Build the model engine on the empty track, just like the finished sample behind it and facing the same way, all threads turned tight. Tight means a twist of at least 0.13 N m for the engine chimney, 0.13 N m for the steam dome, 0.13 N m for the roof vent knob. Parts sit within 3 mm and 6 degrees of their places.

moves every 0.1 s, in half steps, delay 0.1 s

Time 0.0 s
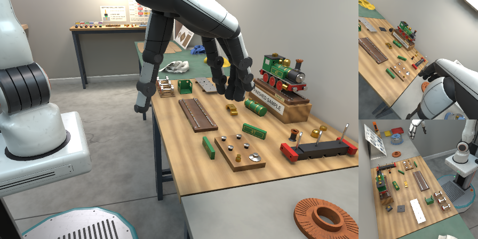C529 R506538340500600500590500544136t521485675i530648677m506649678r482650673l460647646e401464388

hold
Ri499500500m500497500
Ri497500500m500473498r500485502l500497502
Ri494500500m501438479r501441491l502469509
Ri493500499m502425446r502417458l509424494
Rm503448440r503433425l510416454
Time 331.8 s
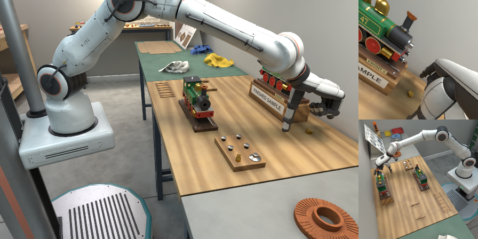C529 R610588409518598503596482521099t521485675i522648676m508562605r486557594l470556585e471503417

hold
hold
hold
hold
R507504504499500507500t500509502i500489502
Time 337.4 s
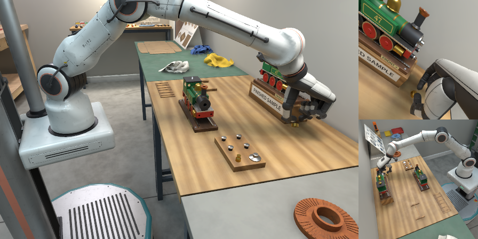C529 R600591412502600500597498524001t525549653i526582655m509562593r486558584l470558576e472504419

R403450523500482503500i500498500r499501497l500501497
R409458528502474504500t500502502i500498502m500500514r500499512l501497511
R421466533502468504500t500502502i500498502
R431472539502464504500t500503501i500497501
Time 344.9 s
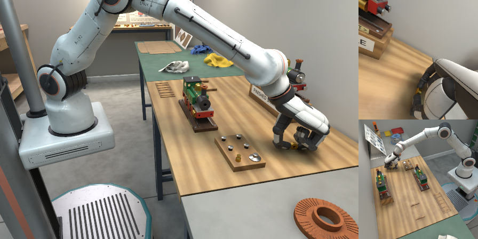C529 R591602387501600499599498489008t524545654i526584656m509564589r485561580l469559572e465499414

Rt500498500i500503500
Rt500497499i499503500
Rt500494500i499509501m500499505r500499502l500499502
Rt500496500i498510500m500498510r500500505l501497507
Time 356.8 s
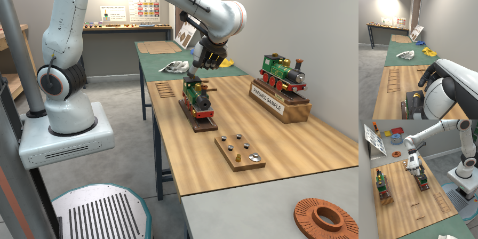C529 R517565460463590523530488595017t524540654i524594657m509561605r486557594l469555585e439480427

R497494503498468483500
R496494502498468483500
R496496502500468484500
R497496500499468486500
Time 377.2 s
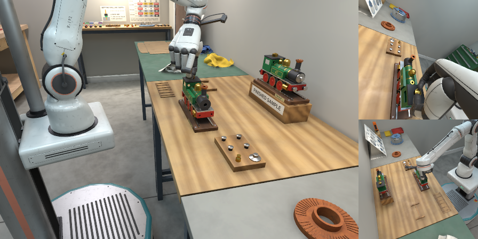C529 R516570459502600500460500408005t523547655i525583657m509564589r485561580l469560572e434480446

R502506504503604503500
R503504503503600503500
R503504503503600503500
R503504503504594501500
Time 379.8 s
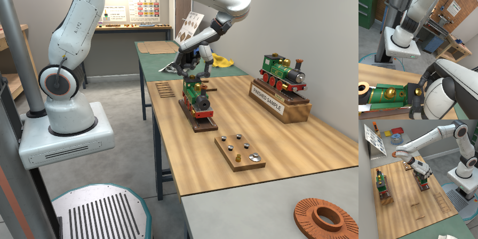C529 R517571460500600500403500523015t524541655i524593657m509562604r486556591l470555583e451486440

R494500501498410499500
R494498501497402500500
R496498499497398500500
R497498497497398500500
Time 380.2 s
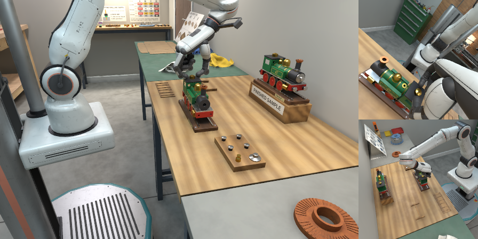C529 R516571460501600501410501457015t524541655i524593657m509562605r486557593l470556584e448485446

R497498495497396500500
R497498495498394499500
R498498496498398499500
R498498496498396499500
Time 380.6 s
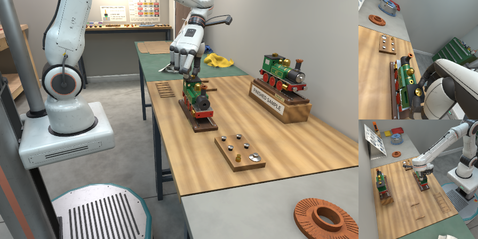C529 R516571459500600501475501403015t524541655i524593657m509562605r486557593l470556584e429478444

R498498496498396499500
R498498496500396497500
R500498497501398498500
R500498497501402498500
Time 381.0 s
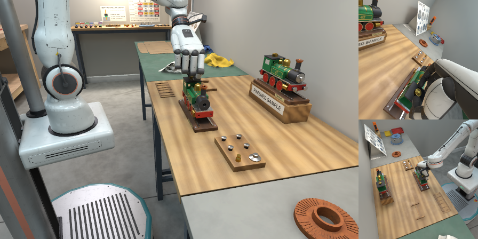C529 R516571458499600500541500409015t524541655i524593657m509562605r486557593l470556584e414474436

R501498498501408498500
R500498500503416497500
R500498500503426497500
R500498497503438497500
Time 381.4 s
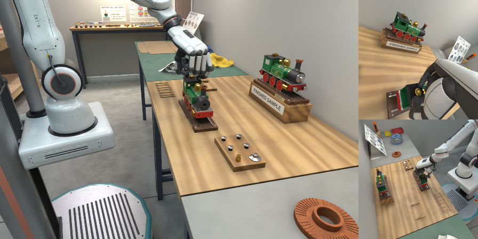C529 R517571458499600499590501457015t524541655i524593657m509562605r486557593l470556584e396474427

R501498498503450497500
R501498498503458497500
R501500498501462498500
R501500498501466498500
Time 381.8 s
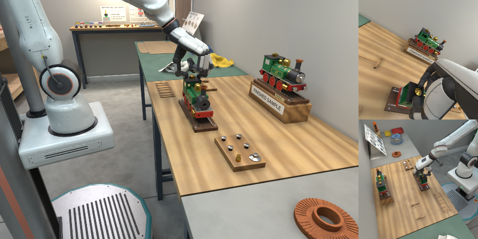C529 R517571458500600499600500501015t524541655i524593657m509562605r486557593l470556584e389475427

R501498498503468500500
R501498498503470500500
R501498498503470500500
R500500500501468498500
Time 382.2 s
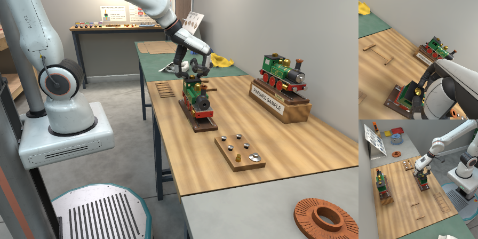C529 R517571458500600499597500522015t524541655i524593657m509562605r486557593l470556584e389475429

R500500500501468498500
R500500500502466501500
R503498500502462501500
R503498500502460501500
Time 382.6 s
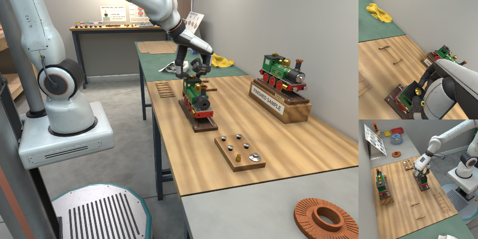C529 R517571458500600499587500549015t524541655i524593657m509562605r486557593l470556584e394474431

R500500500502454501500
R500500500502450501500
R502500501500444500500
R502500501502438501500
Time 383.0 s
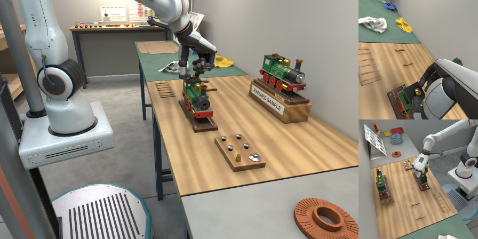C529 R517571459501600499564500577015t524541655i524593657m509562605r486557593l470556584e404474432

R500502500502432501500
R500502500500426503500
R499500502500420503500
R499502502500418503500
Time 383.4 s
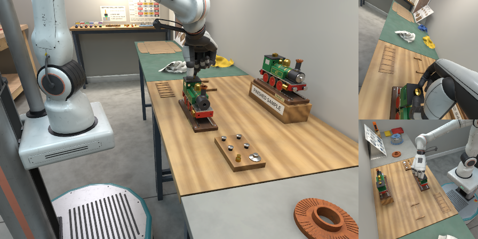C529 R518571459502600499516500599015t524541655i524593657m509562605r486557593l470556584e421475431

R497502500499418504500
R497502500499418504500
R499502502499426504500
R497502500497444503500
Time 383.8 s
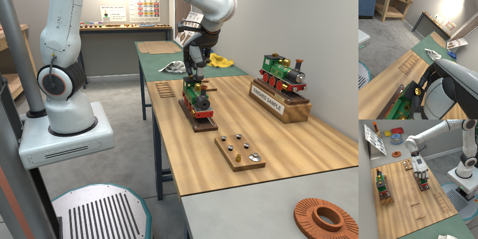C529 R518571460502600501462500592015t524541655i524593657m509562605r486557593l470556584e435478431

R497500500497470503500
R498500499497490503500
hold
hold
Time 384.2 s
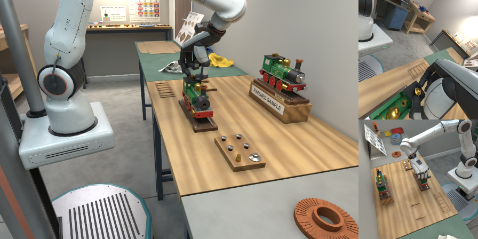C529 R518571460501600501439500579015t524541655i524593657m509562605r486557593l470556584e442481433

Rt500502500i500497500
R496498499t501505500i501495500
Ri501494500
Rt500503500i500494500
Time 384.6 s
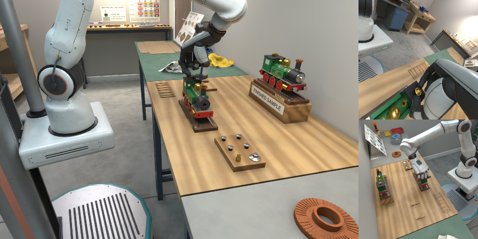C529 R517571460500600500439500579010t524544655i525590657m509562605r486557593l470556584e442481433

R498500499t500502500i501494500
Rt500497500i501494500
Rt500499499i500498499
R500500497500504500500t500504498i500496497m500500497r500501497l500500498
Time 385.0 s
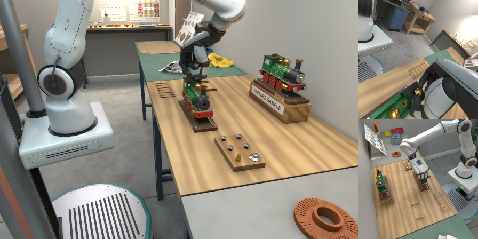C529 R517571460500600500439500579008t525544655i526585658m509562605r486557593l470556584e442481433

R500500497500524500500t501508497i501493496m500500495r500500496l501500496
R500498497500546500500r500500496l501501496
R498498496500566500500t501507498i502491497m500500495r500500496l501501496
R499498494500578497500m500500496r500501496l501501497
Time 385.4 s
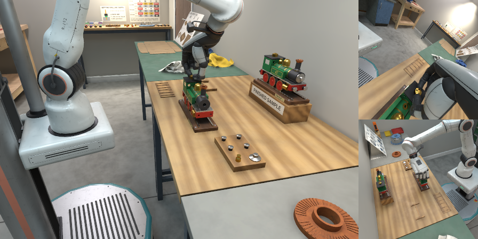C529 R517571460499600499459500591005t524546654i526584656m509562600r486557589l470557580e438480432

R499496494500584497500m500500496r500501496l500501497
R499498494500586497500t501507497i501492496m500500496r500501496l500501497
R498498496501584496500m500500496r500501496l500501497
R497498495501576496500m500500496r500501496l500501497
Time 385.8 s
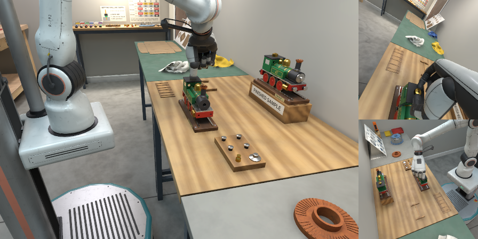C529 R518571459498600499528502596005t524546654i526583657m509562594r486558583l469558575e417474431

R497498495501572496500m500501496l500501497
R498498496501566496500r499502498
R498498496500558497500m500502498
R497498497500554497500
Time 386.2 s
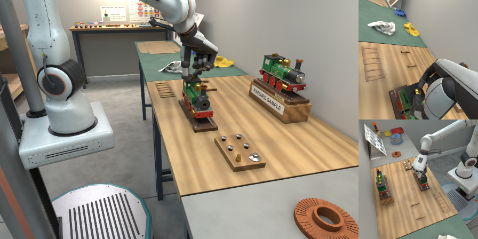C529 R517571459499600500567501574005t524546654i526584656m509563590r486559580l469559573e404474432

R497498497498548496500t502507498r500502499
R497498497498542496500
R497498497498540499500
R497498497498536499500
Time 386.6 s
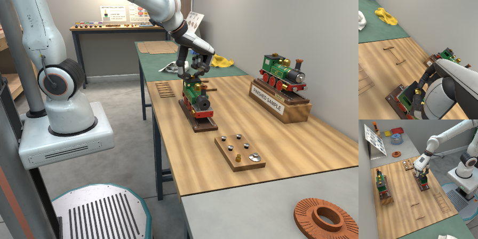C529 R517571458500600500588500547006t525546654i526584656m509564589r486561579l469559572e394475431

R498498499498532499500
R498498499500530500500
R498498499500530500500
R498500499498530499500
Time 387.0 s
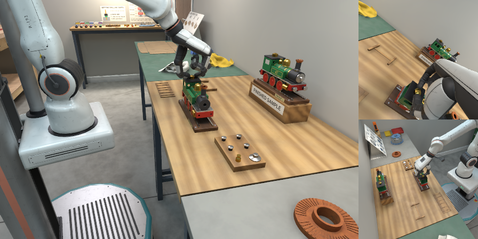C529 R517571458499600500597501523006t525546654i526583656m509564589r486561579l469559572e390475429

R498500499498532499500
R497498500500534500500
R497500500500536500500
R498500499498542499500
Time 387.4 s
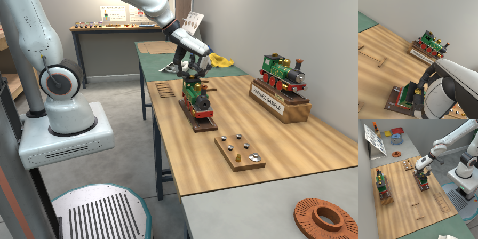C529 R517571458500600501600500498006t525546654i526583656m509564589r486561579l469559572e389475427

R498498499498548499500
R498498499500556500500
R497500500499568502500
R499500502499580502500
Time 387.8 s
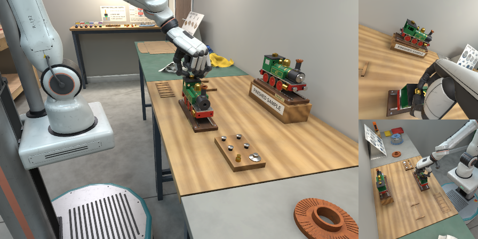C529 R516571458501600501589500454006t525546654i526583656m509564589r486561579l469559572e395474427

R499500502499590502500
R499500502499596502500
R497500503497598503500
R497502503499604504500
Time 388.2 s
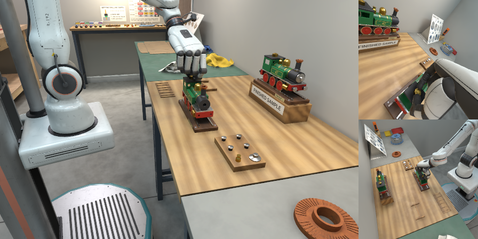C529 R516571458502600501546500411006t525546655i526583656m509564589r486561579l469559572e408474433

R497502503499604504500t502509496i501492497
R499502504499604504500
R499504504502602504500
R500504503503604503500
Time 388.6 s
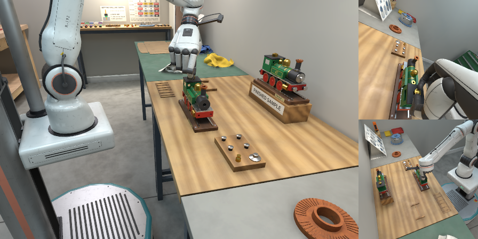C529 R516570459502600499470500405005t525547654i525583657m509564589r486561579l469559572e429478445

R500504503503606503500
R500504503502602504500
R502504501505602504500
R502504501504600501500
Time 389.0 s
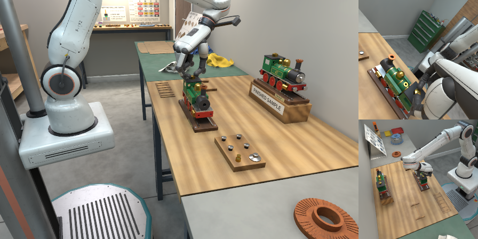C529 R516571460502600498412501453005t525547654i525583657m509564589r486561579l469559572e446484447

R503504500504596501500
R503504500504586501500
R501502498504570501500
R501502498506554499500
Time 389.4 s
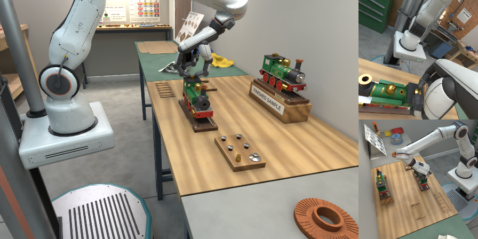C529 R517571460501600497402501520005t525547654i525583657m509564589r486561579l469559572e451486441

R501502498506530499500
hold
hold
Rt501506498i501494497
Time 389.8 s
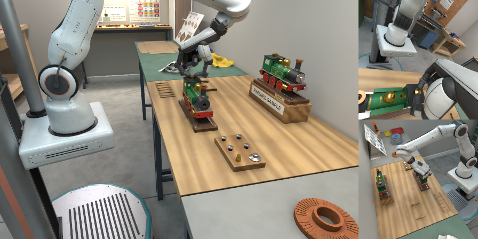C529 R517571460500600498408501538005t525547654i525583657m509564589r486561579l469559572e450485438

Rt500502499i500498499
Rt500499500i500501500
Rt500498500i500501500
Rt500498500i500501500
Rt501497500i500502500
Rt500494501i499507500m500499502r500499502l500499502
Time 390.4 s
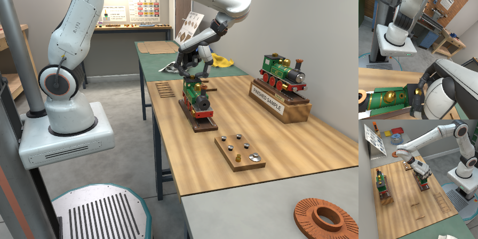C529 R517571460500600499408501538009t524545653i525586657m509564589r486561579l469559572e450485438

Rt500495501i499509500m500499508r500500505l500500504
Rt500498501i499508500m500497511r500498505l501497507
Rm500498510r500495506l501499504
R497500500500496500500t500501500m500500507r500497506l502497505
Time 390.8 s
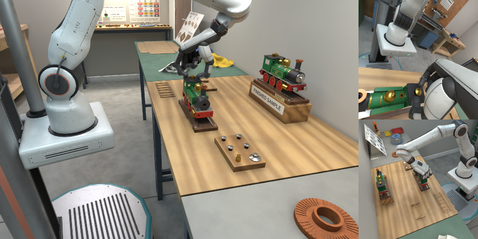C529 R517571460500600500407500538016t524540655i524595656m509561600r486558586l469557579e450485438

R496500499500480500500m500501505r500498505l501498504
R496500499500458500500l501498504
R497500500500436500500i500499500r500500503l500500503
R497500500500422500500
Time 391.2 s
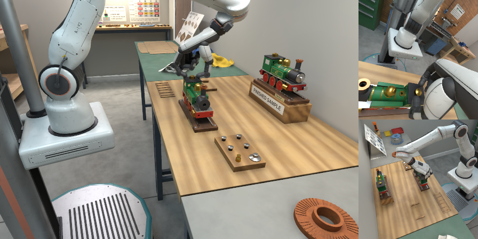C529 R517571460501600500401501516017t524541655i524595656m509562605r486556591l470555583e451486440

R496500499498410499500i500498500r500501502
R494498498498400499500i500498500
R495498496497398500500
R497498497497396500500
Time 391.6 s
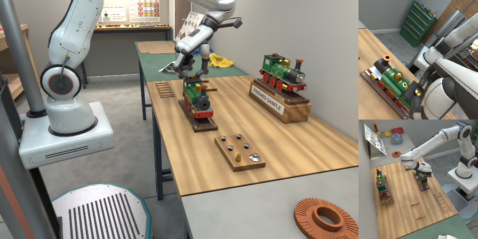C529 R516571460501600501414502449016t524541655i524593656m509562605r486557593l470555585e448485446

R497498497497396500500
R495498496498398499500
R497498495498398499500
R498498496498398499500
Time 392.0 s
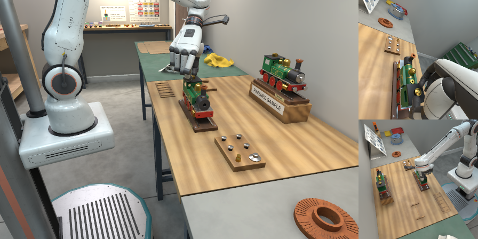C529 R516571459500600501475501403015t524541655i524593656m509562605r486557593l470555585e434479446

R500498497498398499500i500499501
R500498497500398497500
R500498497501398498500
R500500497501402498500
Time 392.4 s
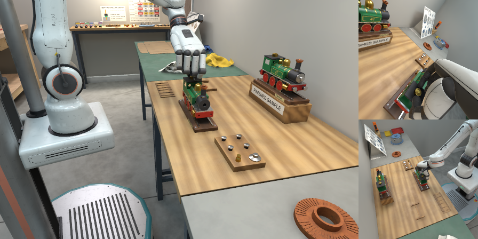C529 R516571458499600500550500413015t524541655i524592657m509562605r486557593l470555585e414474436

R500500497501406498500
R498500499503412497500
R500500500503426497500
R500500500503438497500
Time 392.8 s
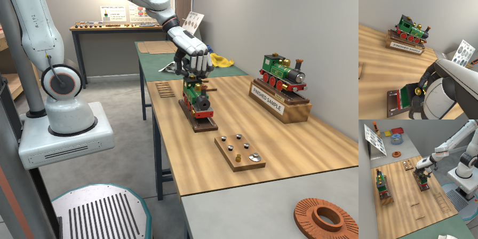C529 R516571458499600499593501464015t524541655i524592657m509562605r486557593l470555585e396474427

R501500498503450497500
R501500498501456498500
R500500500503462500500i500501500
R500500500503468500500
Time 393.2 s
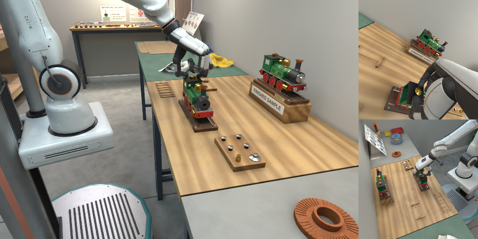C529 R517571458499600499600501505015t524541655i524592657m509562605r486557593l470555585e389475427

R501500498501470498500
R501500498501470498500
R501500498503470500500
R500500500502468501500
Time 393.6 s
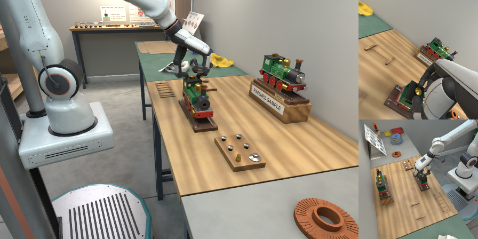C529 R517571458500600499597500525015t524541655i524593657m509562605r486557593l470555585e389475429

R500500500500466500500
R500500500500466500500
R501500498502462501500i499500500
R503500500502460501500
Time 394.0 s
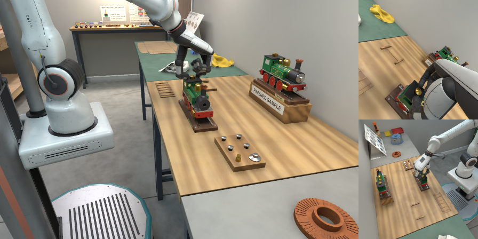C529 R517571458500600499587500549015t524541655i524593657m509562605r486557593l470555585e392475431

R502500501502454501500
R500500500500450500500
R500500500500444500500
R500500500502438501500i500499500
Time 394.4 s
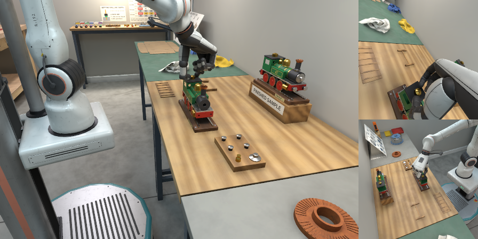C529 R517571459501600499565500576015t524541655i524593657m509562605r486557593l470555585e401474432

R502500501502432501500
R502502501500426503500
R499502502500420503500
R497502500500418503500
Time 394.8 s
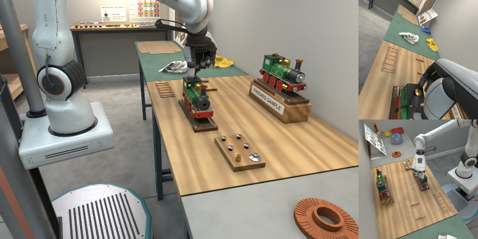C529 R518571459502600500509500600015t524541655i524592657m509562605r486557593l470555585e421475431

R497502500499416504500
R497502500499416504500
R499502502497426503500
R498502499497444503500
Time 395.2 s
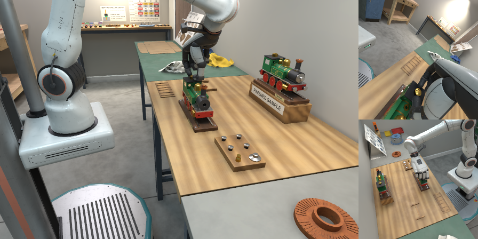C529 R517571460502600501456500590015t524541655i524592657m509562605r486557593l470555585e435478431

R498500499497468503500
hold
hold
R496500499
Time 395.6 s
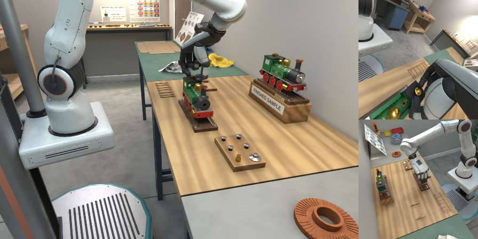C529 R518571460501600500439501579015t524541655i524592657m509562605r486557593l470555585e442481433

R496500499499500502500
Rt500505500i501495500
hold
Ri501495500
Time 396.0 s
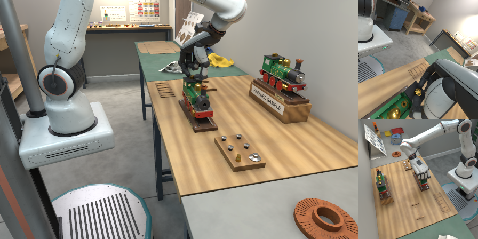C529 R517571460500600500439500579011t524543655i525589657m509562605r486557593l470555585e442481433

Rt500498500i500495500
R498500499t500497500i500495500
Rt500499500i499500500
Rt500505498i500497498m500500499r500500499l501500499
Rt501509497i502493496m500499495r500500496l501501496
